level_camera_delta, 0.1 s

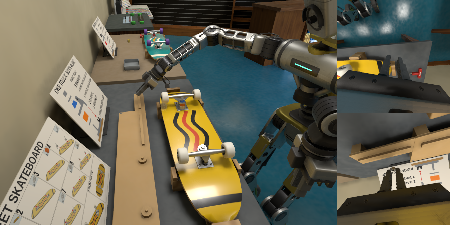R -164 541 1001, -70 71 -10, 14 0 -99, 12. L 311 443 333, 0 100 0, -15 0 -99, 19. Base. Camera 645, 0 56 83, 100 1 0

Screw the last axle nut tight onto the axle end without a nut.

R508452492496505499488 L500500500 B500500500
